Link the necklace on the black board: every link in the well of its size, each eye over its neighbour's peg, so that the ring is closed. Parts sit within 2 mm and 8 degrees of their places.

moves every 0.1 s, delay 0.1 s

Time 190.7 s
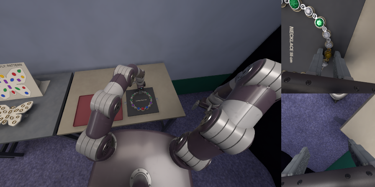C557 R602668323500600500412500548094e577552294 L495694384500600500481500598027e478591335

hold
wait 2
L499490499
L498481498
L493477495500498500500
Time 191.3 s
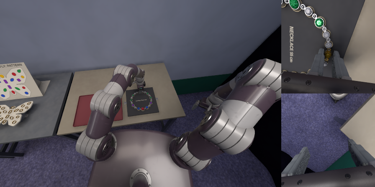C557 R602668323500600500412500548094e577552293 L495693384500600500481500598022e478590335

L486477491500496500540
L476477485500494500540
L467477480500492500540
L458477475499490500533
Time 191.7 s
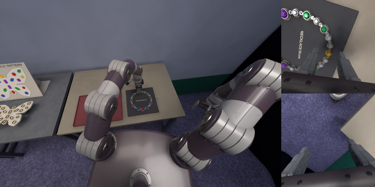C557 R602668323500600500412500548094e577552293 L489683381500600501476499597061e474579331

L453479472499489501500
L451481470499488501500
L451483470499488500500
L451484470499488500500
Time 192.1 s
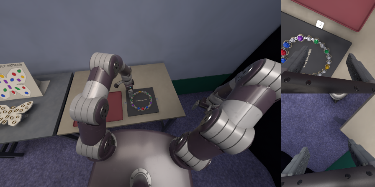C557 R602668323500600500412500548094e577552294 L470674369500600501460499592094e463565323

L452486470499488501500
L456489473499489501500
L463492477499490501500
L472494483499493501500
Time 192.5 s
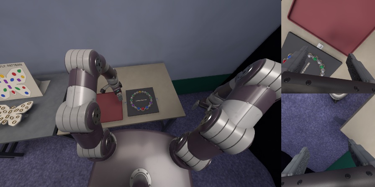C557 R602668323500600500412500548094e577552294 L451668357501600501445500583094e452556314

L481496489499496501500
L490498494
hold
hold
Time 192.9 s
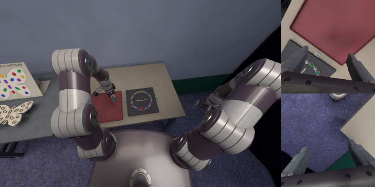C557 R602668323500600500412500548094e578552294 L442667352500600500439500579094e447554311

hold
hold
hold
hold
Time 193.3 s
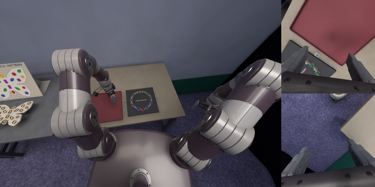C557 R602668323500600500412500548094e577552294 L442667352500600500439500579094e447554311

hold
hold
hold
hold
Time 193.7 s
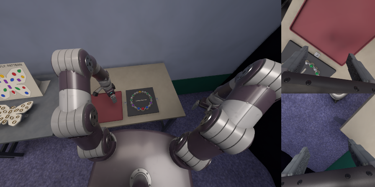C557 R602668323500600500412500548094e577552294 L442667352500600500439500579094e447554311

hold
hold
hold
hold
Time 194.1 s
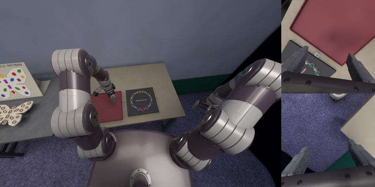C557 R602668323500600500412500548094e577552294 L442667352500600500439500579094e447554311

done
